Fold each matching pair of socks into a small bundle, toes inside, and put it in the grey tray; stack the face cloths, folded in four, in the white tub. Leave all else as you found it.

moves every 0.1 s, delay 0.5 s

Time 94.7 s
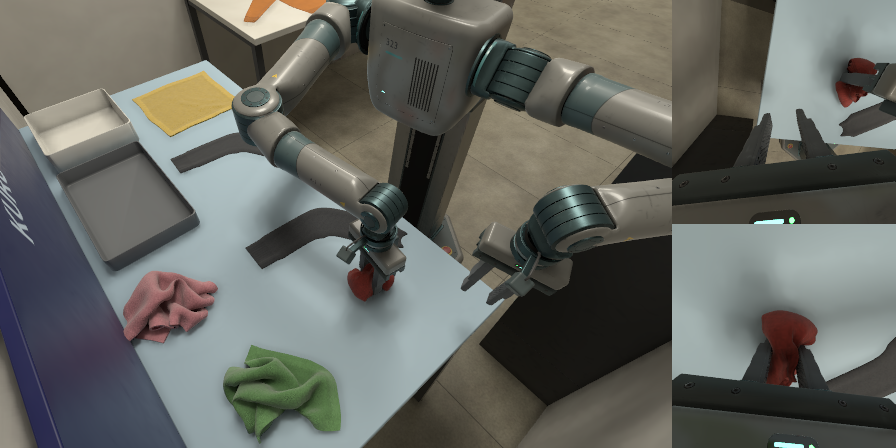C553 R521693355500600500445500583032e460620415 L568660333488598513413483546040e658593346

hold
hold
hold
R500500501500500500496
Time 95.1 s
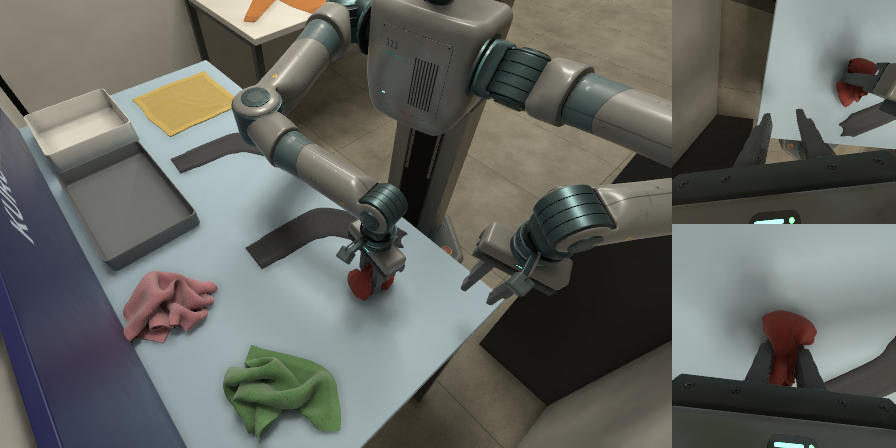C553 R521693355500600500445500583028e460620415 L568660333488598513413483546040e658593346

hold
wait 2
R500500502500500500496
hold
hold
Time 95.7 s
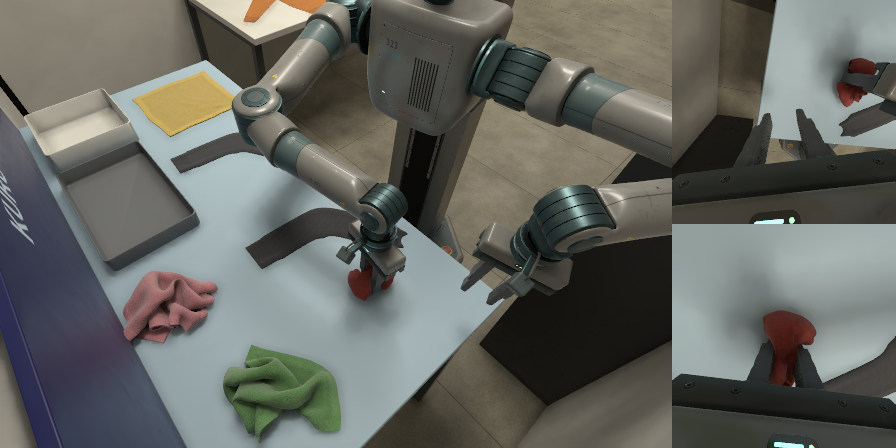C553 R521693355500600500445500583025e461620415 L568660333488598513413483546040e658593346

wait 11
R499491501
R498482501
R497470501500500500496
R496463502
R496458502
R495457502e497474500
R494461502e499475500
R493466502
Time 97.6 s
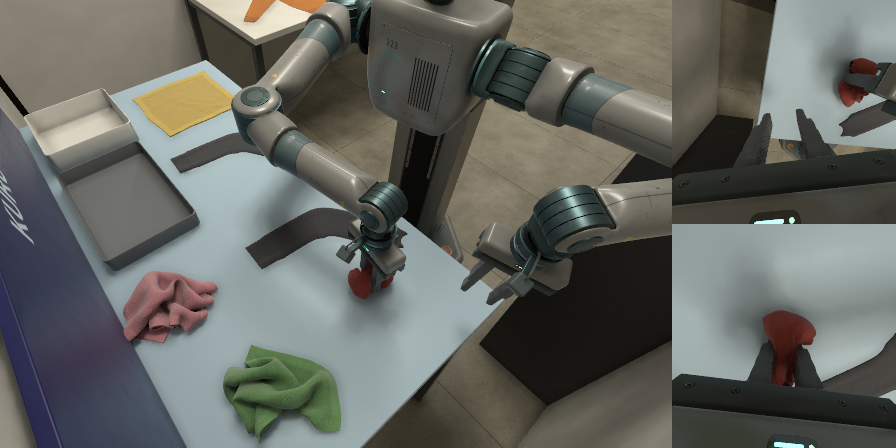C553 R521691355500600501445500583024e460619415 L568660333488598513413483546040e658593346

R490475503
R486480504
R479484506
R472487509
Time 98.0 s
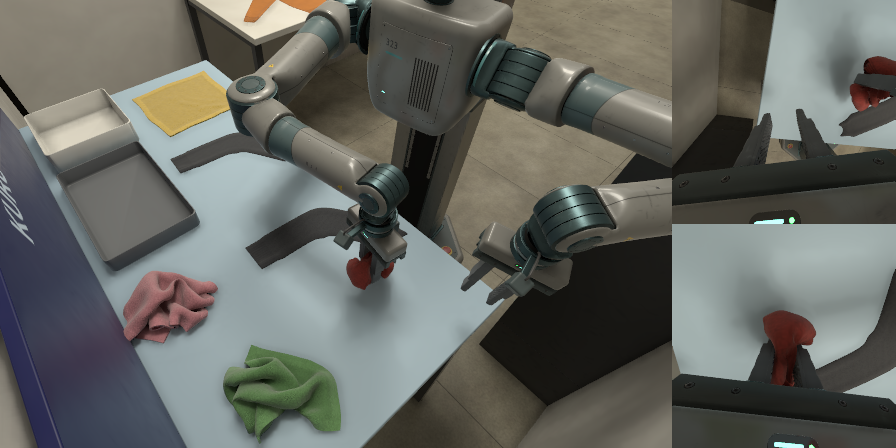C553 R520680355500600500445500583024e459613415 L568660333488598513413483546040e658593346

R464488511500499500500
R457489513
R450490515500499500500
R445490517
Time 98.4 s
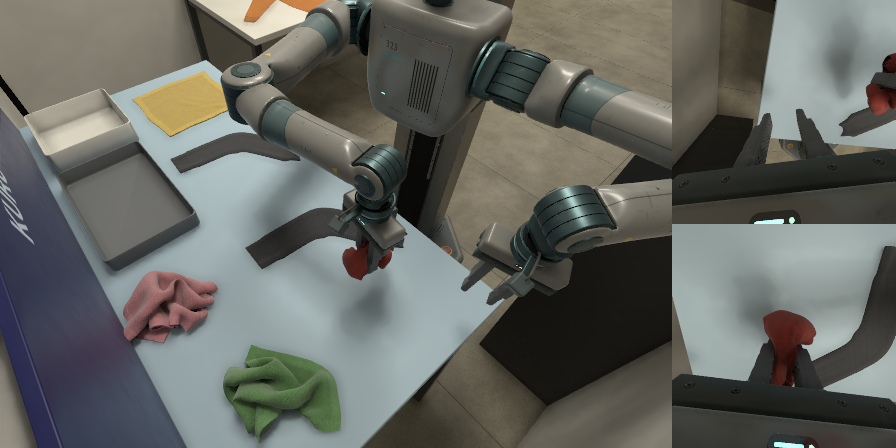C553 R516670355500600500445500583024e456607417 L568660333488598514413483546040e658594346

R439491518500499500500e460495531
R435491520500498500500
R431492521
R430493522500498501506
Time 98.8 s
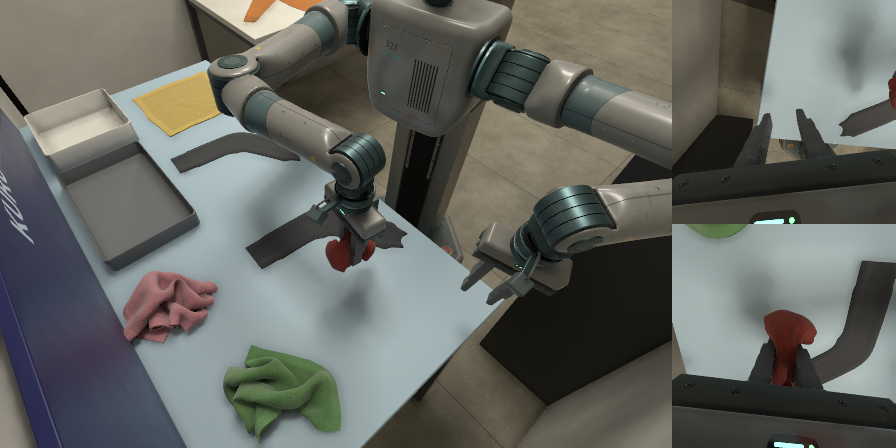C553 R507667358500600500444500583024e450606421 L568660333488598513413483546040e658594346

R428493522
R427493523500498501500 L500499501
R426494523
R426495523500498500500e470499541
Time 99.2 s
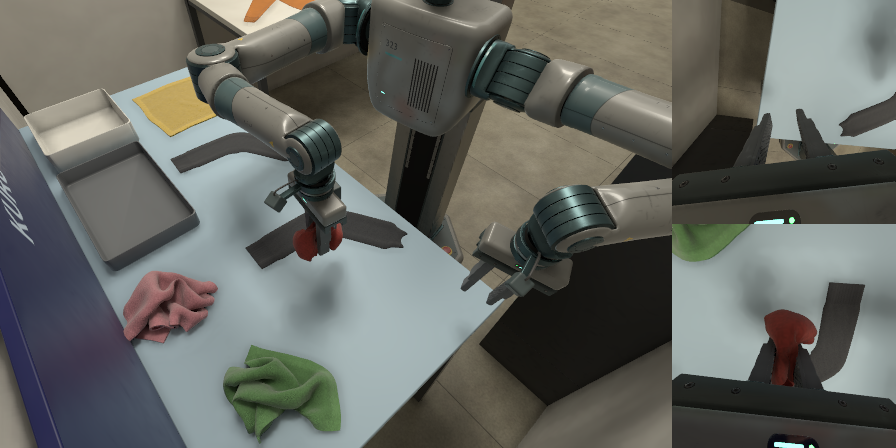C553 R489665362500600500443500582024e437604430 L568660333488598513413483546040e658594346

R428496522e474497538
R430496522501498500500
R433497521
R435498521500498501500
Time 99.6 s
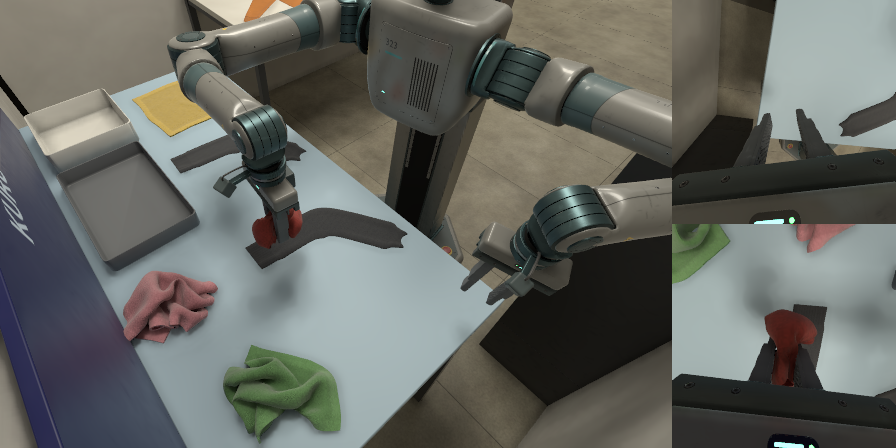C553 R465662370500600500442500581023e422604445 L568660333488598513413483546040e658593346

R436500520500498501500
R437501521
R435502521500498500500
R433504522500498500500
